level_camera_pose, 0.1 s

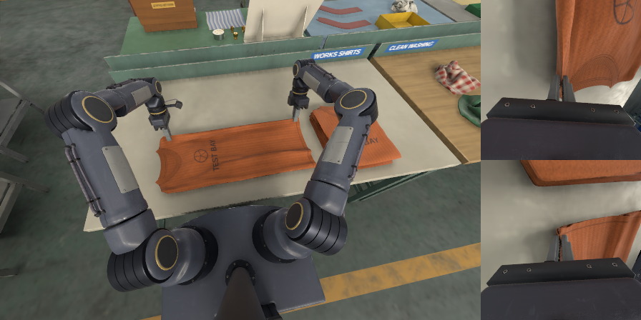R 268 632 575, 6 95 -32, 17 -32 -93, 3. L -326 631 460, 5 95 -32, 17 -33 -93, 4. Base. Camera 672, 0 88 48, 100 0 0
R567658394506595468517468407003 L418658365505595468517467407004 B500500500

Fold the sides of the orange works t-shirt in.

R567660395506594467517467407000 L418660367505594467517467407004
